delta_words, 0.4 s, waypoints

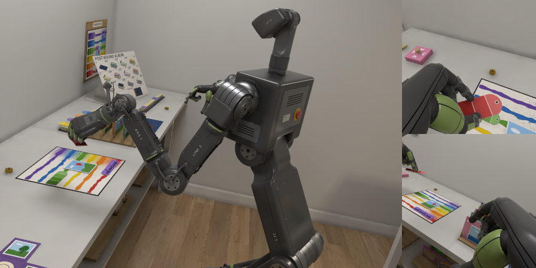R 52 503 1662, -35 82 -46, -89 -44 -10, 50, tips 15 2 124, 15 91 125, 6 44 74, -10 40 66, -21 39 60. L -345 543 1225, -33 83 45, 81 0 59, 11, tips 15 -29 125, 16 -64 126, 7 -45 63, -10 -43 56, -22 -42 51. Base. Camera 727, 6 36 93, 99 -16 0

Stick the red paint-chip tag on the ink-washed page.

R right 0 tipaway 0 close 1t500501500i500501501m500500499r500500500l500500500 L right 59 down 72 near 3 cw 28 close 11t501491498i501508498m500500501r500500500l501500500 B500500500
